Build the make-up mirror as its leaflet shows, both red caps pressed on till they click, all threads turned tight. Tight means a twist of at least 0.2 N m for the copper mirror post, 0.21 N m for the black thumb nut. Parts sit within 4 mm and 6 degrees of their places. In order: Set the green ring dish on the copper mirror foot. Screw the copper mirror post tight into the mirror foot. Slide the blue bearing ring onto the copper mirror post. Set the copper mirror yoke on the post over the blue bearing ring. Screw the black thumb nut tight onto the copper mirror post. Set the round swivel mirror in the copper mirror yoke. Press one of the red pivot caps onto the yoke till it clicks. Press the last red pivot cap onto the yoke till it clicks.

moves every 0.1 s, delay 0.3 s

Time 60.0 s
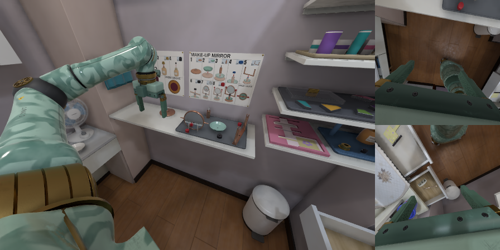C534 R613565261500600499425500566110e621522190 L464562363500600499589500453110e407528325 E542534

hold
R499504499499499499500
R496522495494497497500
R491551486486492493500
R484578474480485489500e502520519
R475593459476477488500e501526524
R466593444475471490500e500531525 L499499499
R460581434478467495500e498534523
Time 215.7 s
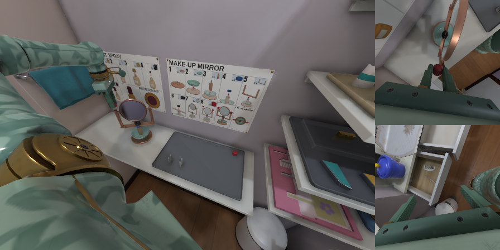C541 R590626222538584461407533482110e614526225 L410581379500600500519500402023e396513310 E542541

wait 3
L500500498
L500500497
L500500495
L501500494
L501500495
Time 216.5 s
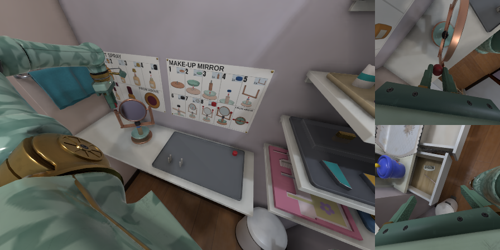C541 R589626222538584461407533482110e614526225 L410582379500600500519500402023e396513310 E542541

L501501495
L500502496
L500503498
L500505499
L500505499
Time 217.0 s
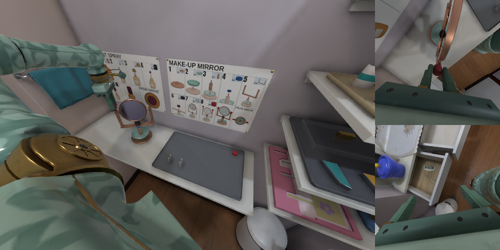C541 R589626222538584461407533482110e614526225 L410582377500600500520500402023e395512308 E542541

L500505500
L500505500
L500505499
L500505499
L500505500
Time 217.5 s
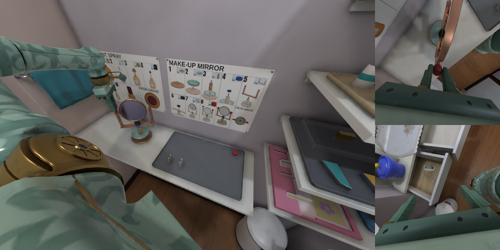C541 R589626222538584461407533482110e614526225 L410585376500600500520500402023e395512308 E542541

L500506500
L500507500500500500500
hold
hold
L499504500
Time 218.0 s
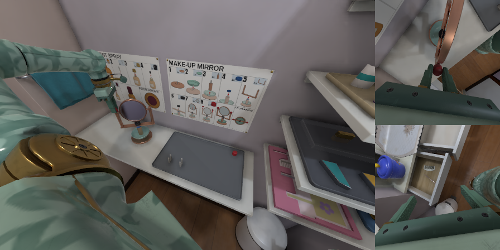C541 R589626222538584461407533482110e614526226 L410586377500600500520500402023e394513309 E542541

L499502500500500500515
hold
hold
hold
L501498499
L501492499
